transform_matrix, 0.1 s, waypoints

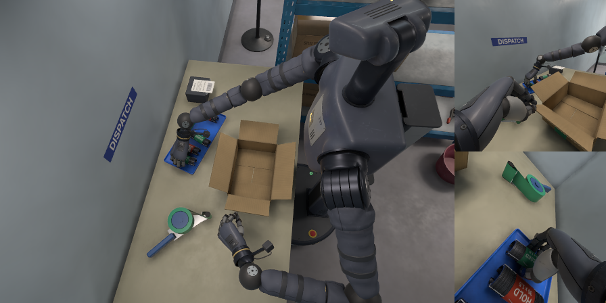R 632 -15 28, 10 -2 -100, 21 98 0, 39, tips 15 16 124, 21 70 125, 4 71 125, -12 70 122, -28 71 109. L 353 266 212, -5 -67 -74, -82 46 -35, 0, tips 15 -41 124, 21 -51 126, 4 -49 124, -12 -51 122, -28 -53 110. Base. Camera 303 437 1164, 11 -41 -91, -99 -11 -7
right matrix: -0.973 0.209 0.097 0.632 0.208 0.978 -0.022 -0.015 -0.099 -0.001 -0.995 0.028; gripper: 0.039; thumb: 0.015 0.016 0.124; index: 0.021 0.070 0.125; middle: 0.004 0.071 0.125; ring: -0.012 0.070 0.122; little: -0.028 0.071 0.109
left matrix: -0.576 -0.815 -0.053 0.353 -0.587 0.458 -0.667 0.266 0.568 -0.354 -0.743 0.212; gripper: 0.000; thumb: 0.015 -0.041 0.124; index: 0.021 -0.051 0.126; middle: 0.004 -0.049 0.124; ring: -0.012 -0.051 0.122; little: -0.028 -0.053 0.110
base: 0.000 0.000 0.000

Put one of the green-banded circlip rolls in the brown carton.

right matrix: -0.970 0.222 0.095 0.632 0.221 0.975 -0.020 -0.015 -0.098 0.002 -0.995 0.028; gripper: 0.034; index: 0.021 0.064 0.125; middle: 0.004 0.065 0.125; ring: -0.012 0.065 0.122; little: -0.028 0.064 0.109
left thumb: 0.015 -0.044 0.123; index: 0.020 -0.048 0.125; ring: -0.012 -0.052 0.122
